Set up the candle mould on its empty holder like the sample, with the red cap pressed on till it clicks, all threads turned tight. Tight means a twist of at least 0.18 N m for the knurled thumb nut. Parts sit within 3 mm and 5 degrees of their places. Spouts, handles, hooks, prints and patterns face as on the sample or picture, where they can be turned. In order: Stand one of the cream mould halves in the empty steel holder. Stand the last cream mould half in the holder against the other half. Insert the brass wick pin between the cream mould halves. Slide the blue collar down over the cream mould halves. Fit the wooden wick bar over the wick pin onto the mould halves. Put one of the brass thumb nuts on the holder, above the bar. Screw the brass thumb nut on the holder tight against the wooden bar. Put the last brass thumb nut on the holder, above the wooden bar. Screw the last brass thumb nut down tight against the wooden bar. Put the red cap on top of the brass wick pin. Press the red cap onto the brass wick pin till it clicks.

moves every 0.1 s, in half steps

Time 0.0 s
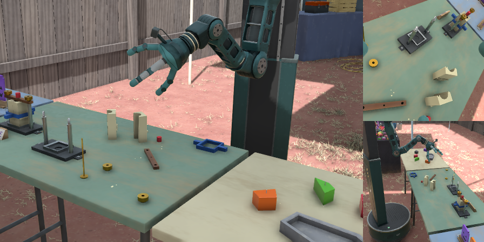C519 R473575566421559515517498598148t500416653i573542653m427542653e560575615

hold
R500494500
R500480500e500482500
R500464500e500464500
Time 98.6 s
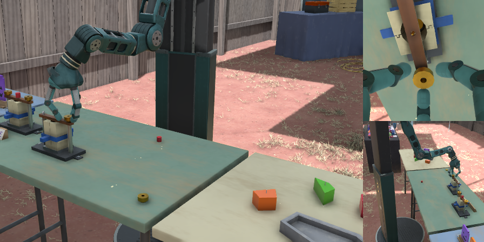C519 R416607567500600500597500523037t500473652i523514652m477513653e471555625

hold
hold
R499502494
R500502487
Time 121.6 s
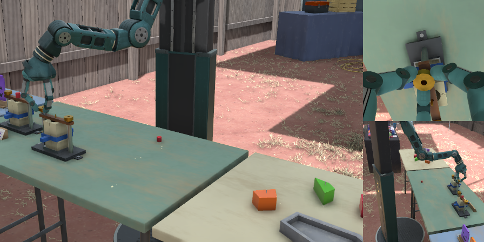C519 R392606583499600500597501524021t500482652i516510651m483510652e461553628

Rt499510496i488495495m513490493
Ri488495495m513490493
Ri488495495m513490493
R501508502t499510495i488495495m513490493
R501500502t499510495i488495495m513490493
R501494502t499510495i488495495m513490493
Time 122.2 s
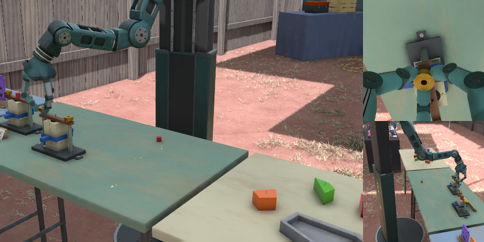C519 R392606583500600500597500524022t500482652i517510652m483510652e461553628

R500486500t499510496i488495495m513490493
R500482500t499510496i488495495m513490493
R500486500t499510496i488495495m513490493
Rt499510495i488495494m513490492
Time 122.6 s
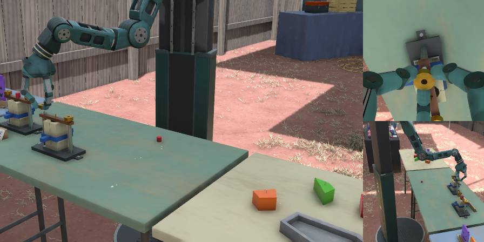C519 R392603583500600500597500524022t500482652i517510652m483510652e461553628

Rt499510495i488495494m513490492
Rt499510495i488495494m513490492
Ri488495495m513490493
R500506500t499510496i488495495m513490493
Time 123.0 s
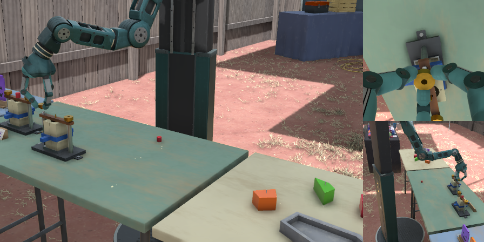C519 R391603583500600500597500524022t500482652i517510652m483510652e461553628

R502512499t499510496i488495495m513490493
R502514499t499510496i488495495m513490493
R500512500t499510495i488495494m513490492
R500510500t499510495i488495494m513490492
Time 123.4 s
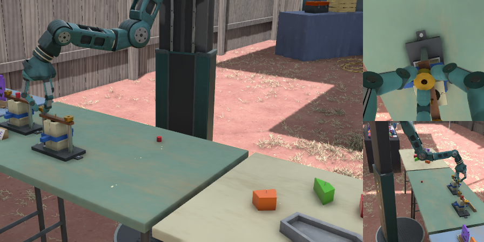C519 R392606583500600500597500524022t500483652i517510652m483510652e461553628

R500508500t499510495i488495494m513490493
R500508500t499510495i488496495m513490493
R500510500i488496495m513490493
Ri488496495m513490493
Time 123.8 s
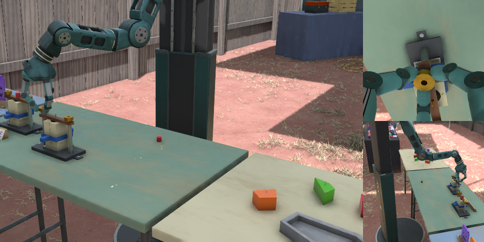C519 R391606583499600500597501524021t500483652i517510651m483510652e461553628

Rt499509496i488496495m513490493
Rt499510496i489496495m513490493
Rt499510496i489496496m513490493
R501508502t499510496i489496496m513490493
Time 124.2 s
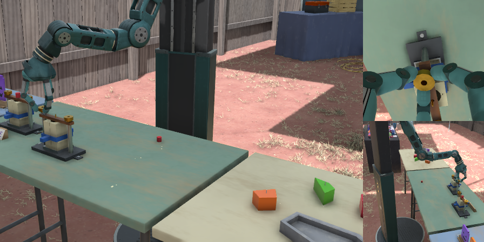C519 R391606583499600500597501524021t500483652i517510651m483510652e461553628

R501500502t499510496i489496496m513490493
R501492502t499510495i489496495m513490493
R500486500t499510495i488496495m513490492
R500482500t499510495i488496495m513490493
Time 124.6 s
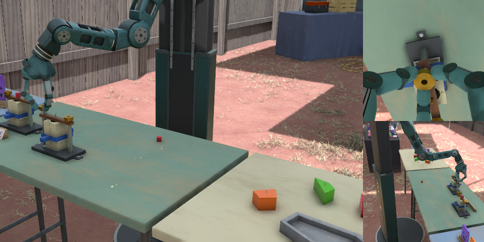C519 R391604583500600500597500524022t500483652i517510652m483510652e461553628

R502486499t499510496i488496495m513490493
Rt499510496i488496495m513490493
Rt499510496i488496495m513490493
Rt499510495i488496495m513490493
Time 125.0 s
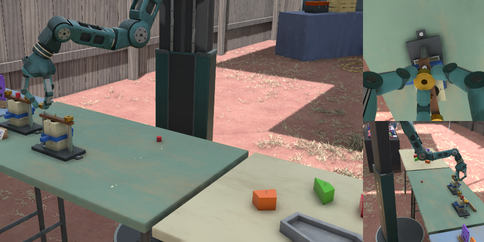C519 R392603583500600500597500524022t500482652i517510652m483510652e461553628

R500502500t499510495i488496495m513490493
R500508500t499510495i488496495m513490493
R501514502t499510495i488496495m513490493
R501514502t499510496i488496496m513490493
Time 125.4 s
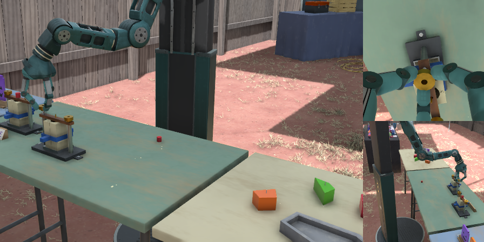C519 R392605583500600500597500524022t500483652i517510652m483510652e461553628

R500512500t499510496i488496495m513490493
R500510500t499510496i488496495m513490493
R500508500t499510495i488496495m514489492
R501506497t499510495i488496494m514489492
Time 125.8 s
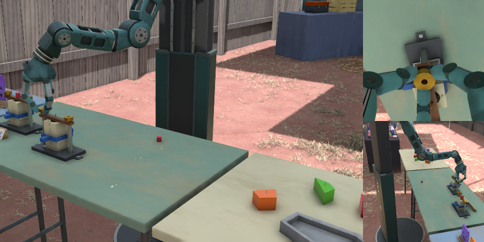C519 R392607584500600500597500524022t500483652i517510652m483510652e461553628

R501504497t499510495i488496495m513490493
Rt499510495i488496494m513490493
Rt499510496i488496495m513490493
Rt499510496i488496495m513490493
Rt499510496i488496495m513490493
R502504499500508500500t499510495i488496495m513490493
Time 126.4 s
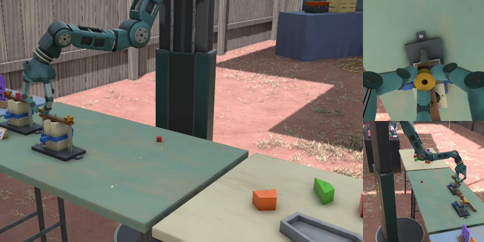C519 R392607584500600500597500524022t500483652i517510652m483510652e461553628

R502504499500544500500t499510495i488496495m513490493
R502504499499582498500t499510495i488496495m513490493
R502504499499604498500t499510496i488496495m513490493
R501504497500608500500t499510496i488496495m513490493
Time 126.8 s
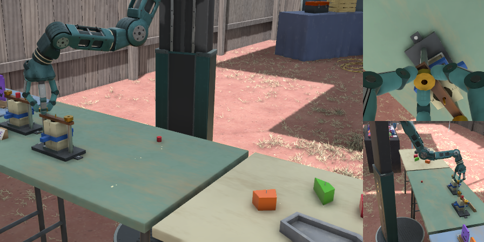C519 R392607584500600499597500476022t500483652i517510652m483510652e458551623

R501504497502608499500t499510496i488496495m513490493
R501504497502608499500t499510496i488496495m513490493
R499504498502610499500t499510495i488496495m513490493
R499502498502602499500t499510495i488496495m513490493
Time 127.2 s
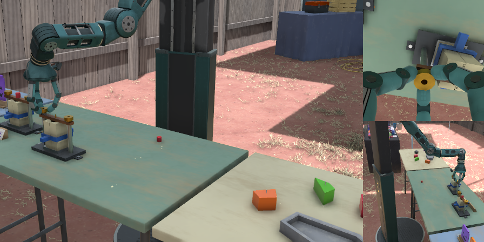C519 R392607584500600499554500416022t500482652i517510652m483510652e449541613

R499502498502566499500t499510495i488496495m513490493
R499502498502528499500t499510496i488496495m513490493
R499502498500506500500t499510496i488496495m512490494
Rt499510496i488496495m512490494
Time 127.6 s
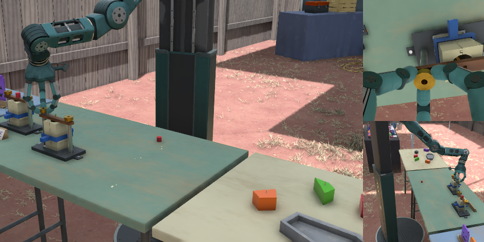C519 R392607584500600500527500404022t500482652i517510652m483510652e445536610

Rt499510495i488496495m513490493
Rt499508497i491497497m510492495
Rt500503499i497499499m503497498
Rt500499500i501500500m499500500
Rt500499500m499501500
Rt500498500i501501500m499501500
Rt500498500i502501500m498501500
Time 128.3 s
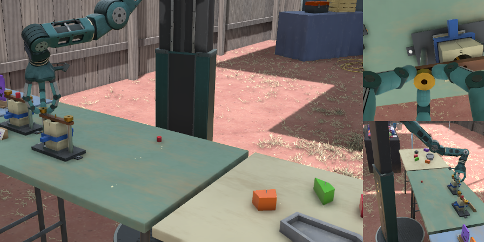C519 R392607584500600500527500404026t500480652i519511652m481511652e445536610

Rt500494500i505503500m495503500
Rt500493500i505503500m496502500
Rt500495500i503502500
hold
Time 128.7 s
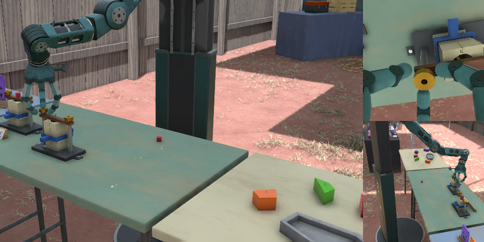C519 R392607584500600500527500404037t500473652i523514652m477513652e445536610

hold
hold
R500500500500494500500
R500498500500466500500
R502498499500436500500
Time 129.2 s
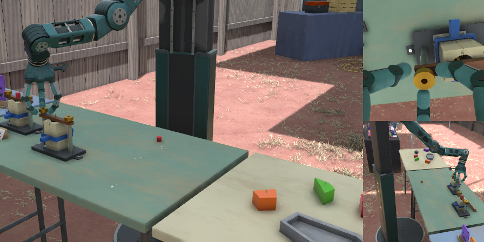C519 R392607584500600500536500407037t500473652i523514652m477513652e446538611

R504498498500418500500
R502498499500416500500
R501500502500416500500
R499500503500414500500
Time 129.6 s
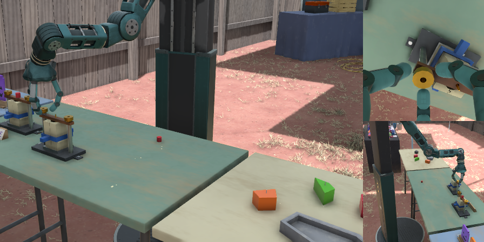C519 R392607583501600500582500442037t500473652i523514652m477513652e454546618

R499500503498414501500
R500500500498422501500
R498502496501450502500
R496502488501480502500
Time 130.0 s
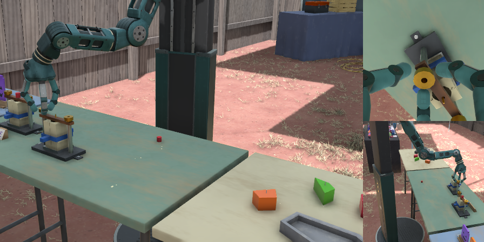C519 R392607583500600500600500491037t500473652i523514652m477513652e459551624

R501502468
R510502454
R523500470i498499500
R528500501
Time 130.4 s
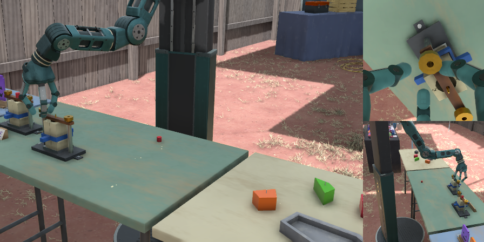C519 R393607577499600500600501492039t500473652i525515653m477513652e459550621

R512502532i497498499
R492500545
R501500549i499500500
R521502550
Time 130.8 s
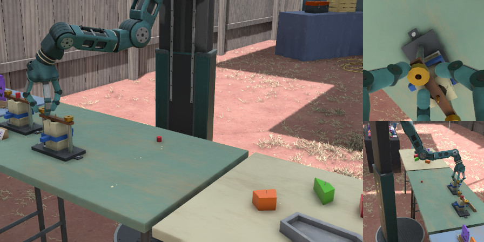C519 R395607584499600500600501492038t500471653i523513652m477513652e462553626

R513502538t500503499
R489500522t500504499
R470498491
R464500469t500500501
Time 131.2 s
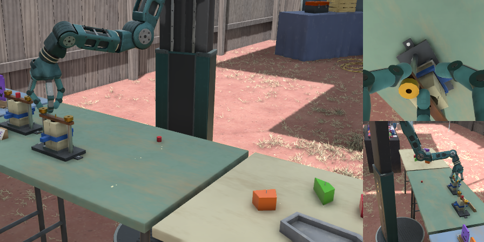C519 R394607589500600500600500492036t500474652i523513653m477513652e462554628

R454502477
R446500496500500500500t500499500
R462500493m502499500
R491500478m503498500
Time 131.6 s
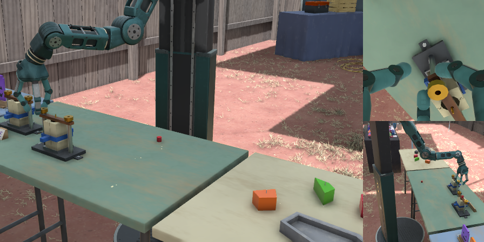C519 R385608585500600500600500492038t500473653i523513653m476514652e455549624

R523498479m501499500
R545498486
R544500472
R532500454i499499499
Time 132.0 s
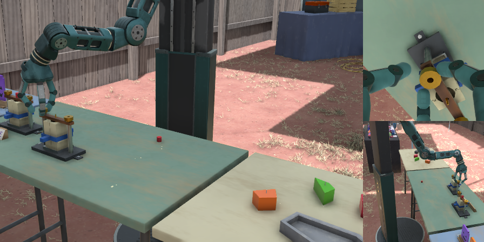C519 R391607581500600500600500492039t500473652i525515653m477513653e458551623

R525500469
R524500499i497498499
R509504531
R492500545
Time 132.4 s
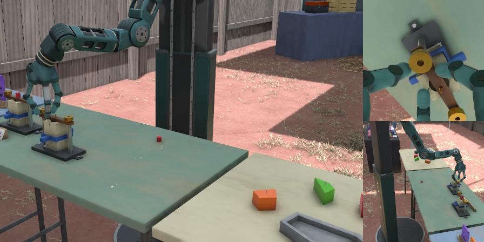C519 R395608579500600500600500492037t500473652i523513652m477513653e461552623

R503498550
R523500549t500502500
R513502538
R487502523t500505499
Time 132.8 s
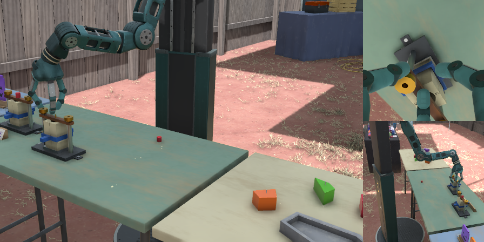C519 R397608589500600500600500492037t500472653i523513652m477513653e465555629

R469500492t500502499
R464500469t500500499
R456500476t500499500
R445500495
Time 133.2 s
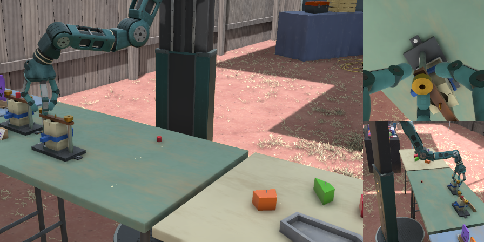C519 R390608585500600500600500493038t500474652i523513652m475515653e459552625

R462500493
R491500478m504498499
R525500478m502499499
R544498484
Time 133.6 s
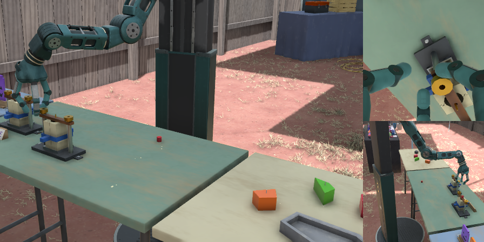C519 R386608583500600500600500492037t500473652i523513652m477513652e456549623

R542500472m499500500
R531500455
R527500470
R525500500
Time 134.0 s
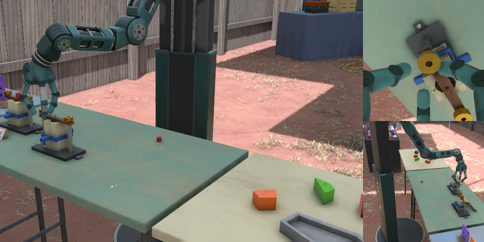C519 R394607577500600500600500492038t500473652i525514653m477513652e459550621

R509502529
R492500545
R503500550
R523502549
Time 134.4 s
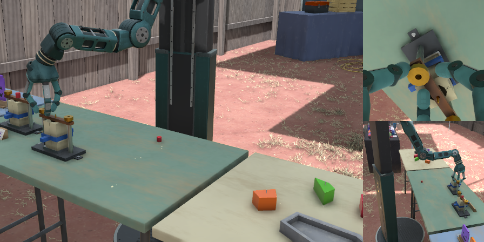C519 R395608584500600500600500492039t500471653i523513653m477513652e462553626

R513502538
R487500523t500504499
R470498491
R466500468
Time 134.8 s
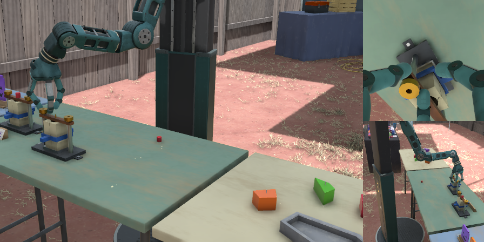C519 R394608589500600500600500492037t500473652i523513653m477513652e462554628

R454502477
R446502496
R462500493m503499500
R491500478
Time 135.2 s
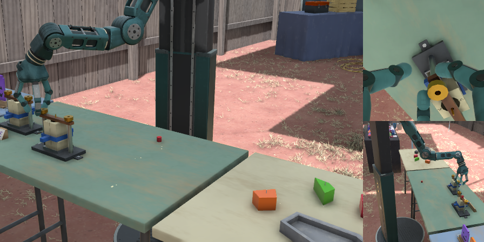C519 R385608585500600500600500492038t500474652i523513653m475514653e455549624

R523498479
R545498490
R539500502
R523498506
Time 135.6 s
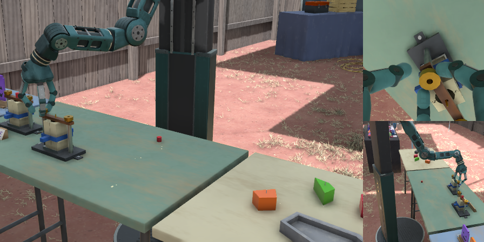C519 R391608583500600500600500492037t500474652i523514653m477513653e459551624

Rt500499500
R501500502
hold
hold
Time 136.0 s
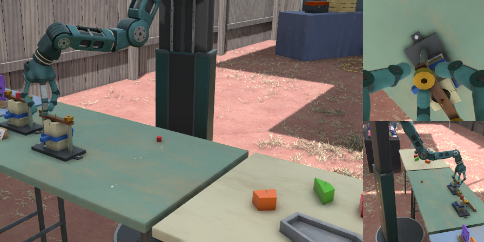C519 R392608583500600500600500492037t500473652i523513653m477513653e460552625

R497500495
R496500488
R501500468
R511500456
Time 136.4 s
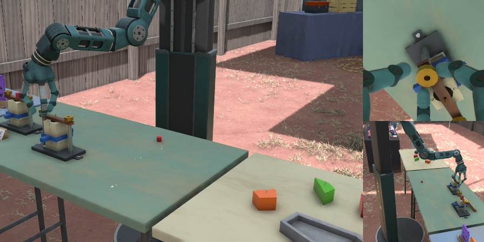C519 R392608581500600500600500492039t500473652i525514653m477513653e459551623

R523500470
R525500500
R511502530
R494500546
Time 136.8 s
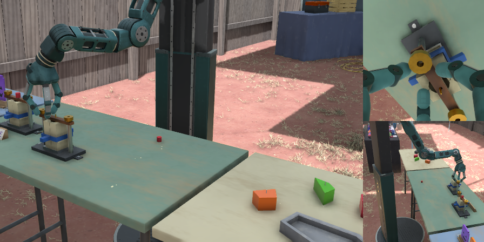C519 R395608579500600500600500492037t500473652i523513653m477513653e461552623

R503500550
R521502550t500502500
R511502539t500504499
R487500523t500505499
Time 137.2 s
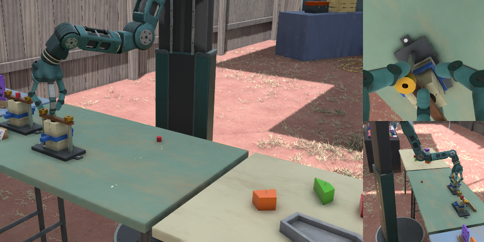C519 R397608589500600500600500492038t500472653i523513653m477513653e465555630

R470498491
R466500468t500500501
R454500477t500499500
R444500497
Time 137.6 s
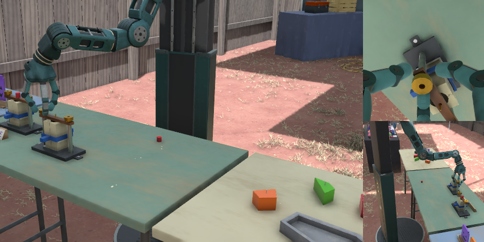C519 R390608585500600500600500493038t500474653i523513653m475514654e459552625

R461500493m502499499
R491500478m503498498
R525498478
R544498484
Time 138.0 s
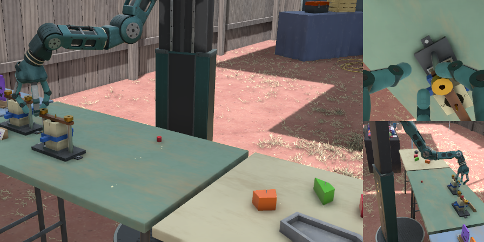C519 R386608583500600500600500492037t500473652i523513653m477513652e456549623

R544502472m499500500
R532502454
R527500470
R522500500
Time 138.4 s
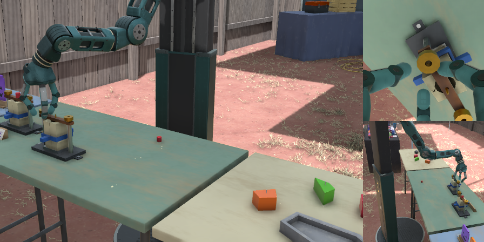C519 R394608577500600500600500492038t500473652i524514653m477513652e459550621

R509502529
R493500547
R503498550
R524500551
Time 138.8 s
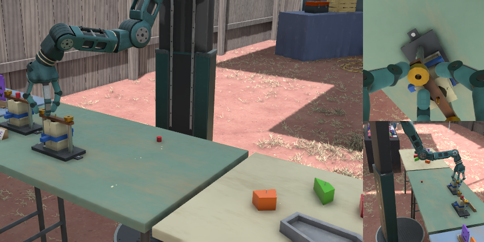C519 R395608584500600500600500492039t500470653i523513653m477513652e462553626

R513502538
R487502523t500505499
R469498492t500502500
R464500469
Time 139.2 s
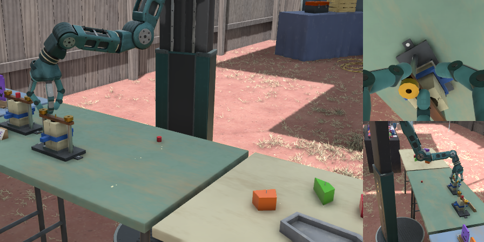C519 R394608589500600500600500492037t500474652i523513653m477513652e462554629

R454502477t500499500m500500501
R445500495
R462500493
R489498479m504497499
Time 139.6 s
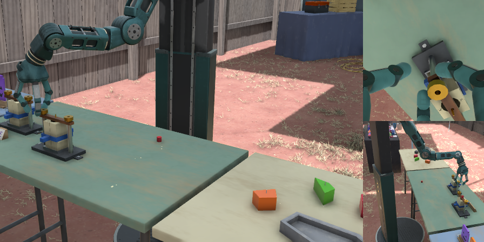C519 R385608585500600500600500492038t500473652i523513653m476514653e455549624

R523498479
R544498489m500500499
R541500501
R525500505
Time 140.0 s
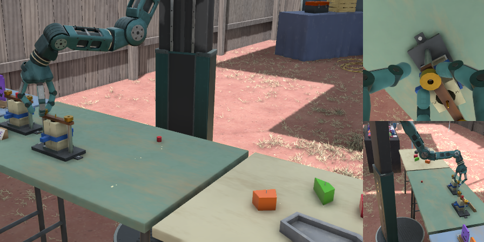C519 R391608583500600500600500492037t500473652i524514653m477513652e459551624

R510500506
hold
hold
hold
